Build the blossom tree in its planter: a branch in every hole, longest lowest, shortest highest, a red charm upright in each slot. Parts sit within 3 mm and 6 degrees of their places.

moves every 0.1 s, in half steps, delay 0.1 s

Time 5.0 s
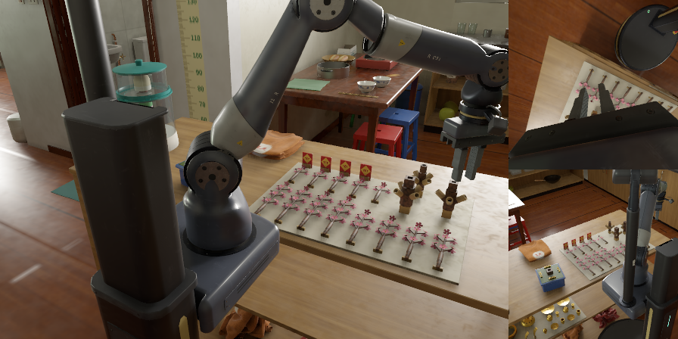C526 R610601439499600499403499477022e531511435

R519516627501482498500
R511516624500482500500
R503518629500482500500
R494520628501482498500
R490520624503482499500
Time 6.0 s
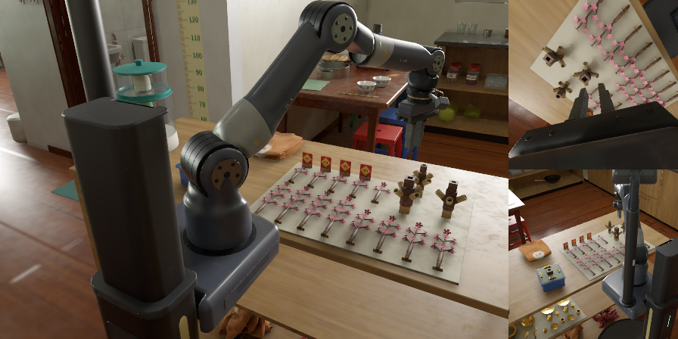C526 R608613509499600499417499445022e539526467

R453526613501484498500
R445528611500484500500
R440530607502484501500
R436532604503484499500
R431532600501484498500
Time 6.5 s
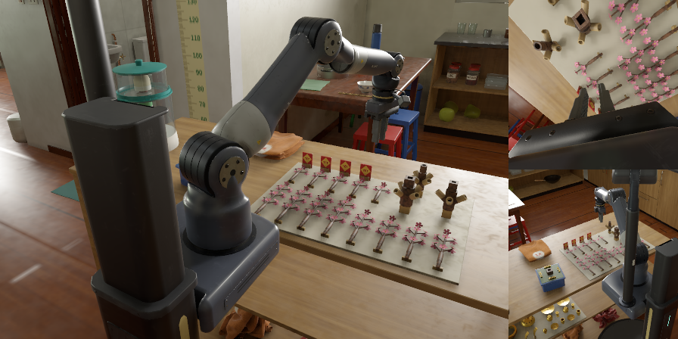C526 R594622540500600499426499433022e536535484

R425534599500484500500
R421536594502484501500
R419536590502484501500
R416536586503484499500
R413538581501484498500
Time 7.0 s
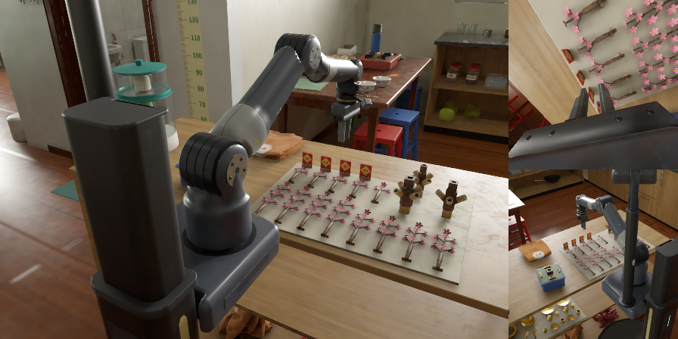C526 R572632567500600499437499422022e527546500

R409540578500486500500
R414538572502486501500
R420534564502486501500
R438524547502490501500
R461516529
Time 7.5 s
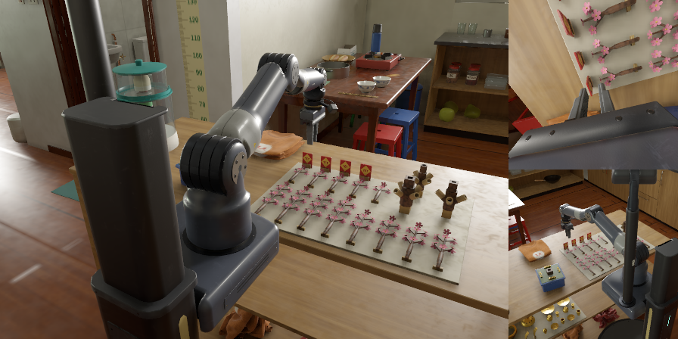C526 R549642587500600499449499414022e516559512

R482506512500498500500
R494500501
hold
hold
R501498498
hold
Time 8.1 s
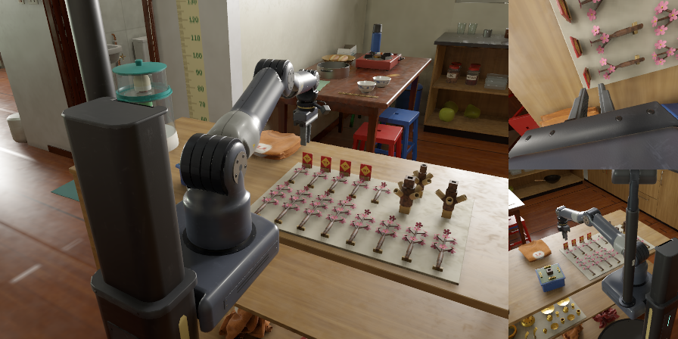C526 R546644590500600499450499413022e513564515

R501490496
R500474493
R501472484503500499500
R505486472
R504504469
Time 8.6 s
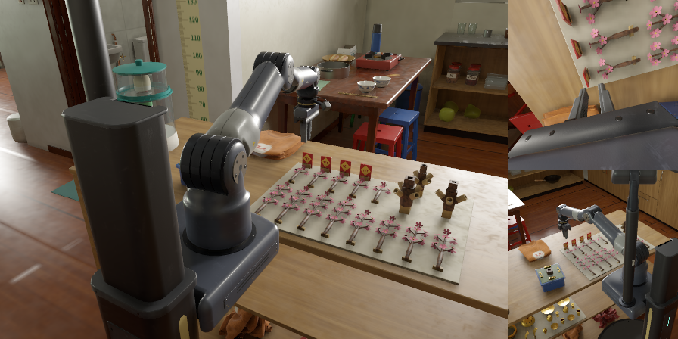C526 R546640588500600500450500413022e513559514

R504518481
R501520491
hold
hold
hold
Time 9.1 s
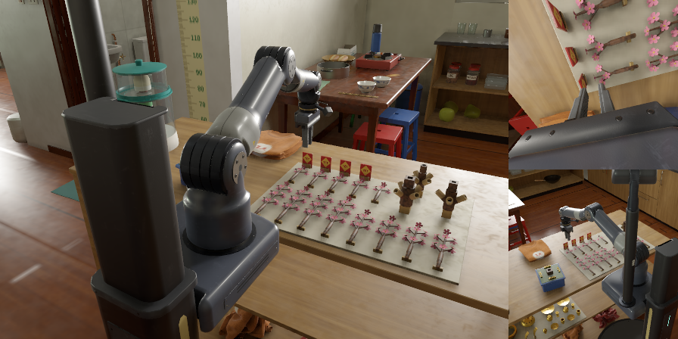C526 R547643585500600500450500413022e514555512

hold
hold
R501498496
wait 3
B503502500
B510506499
B515509497
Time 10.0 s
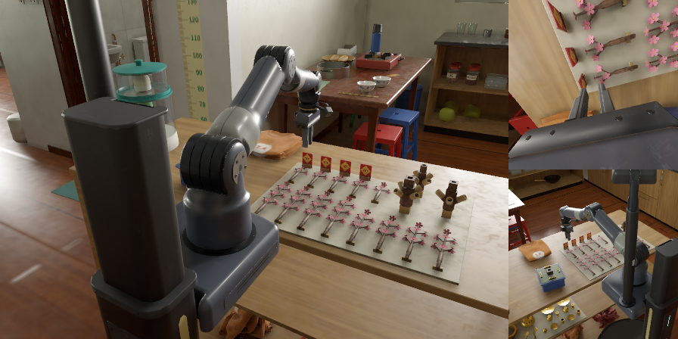C526 R547643585500600500450500413022e514554512

B513508498
hold
R499494494
hold
hold
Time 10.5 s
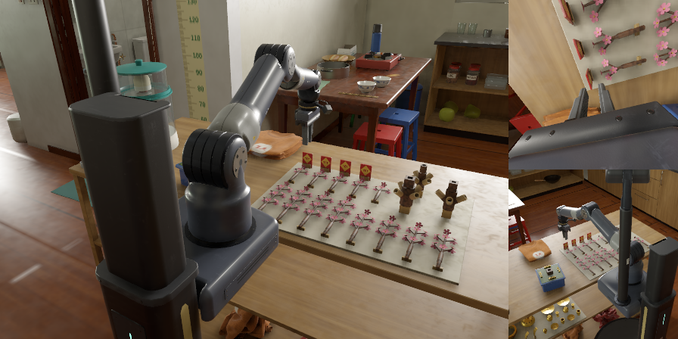C526 R547643590500600500450500414022e514554517

hold
hold
R499498497
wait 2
R503516502
R504534508
R506544509
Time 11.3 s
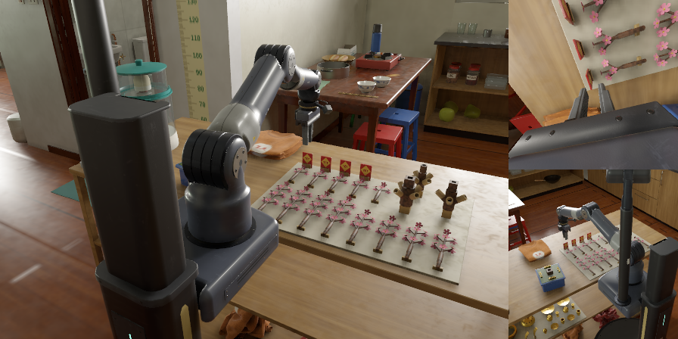C526 R547645590500600500450500414022e514556518

R506542509
R504538505
R502530501
R500526500
R499522497
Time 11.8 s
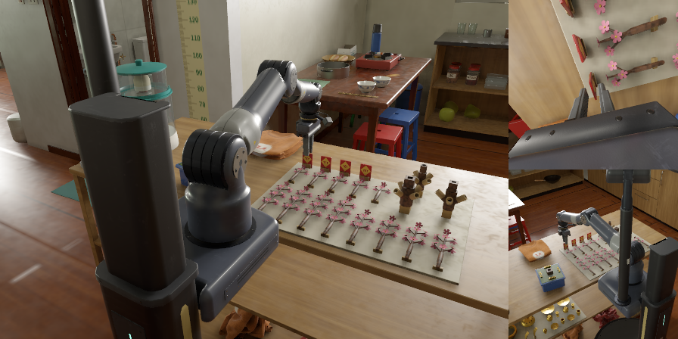C526 R549656593500600500450500414022e516566520

R499514497
hold
hold
R499498497500500500478
hold
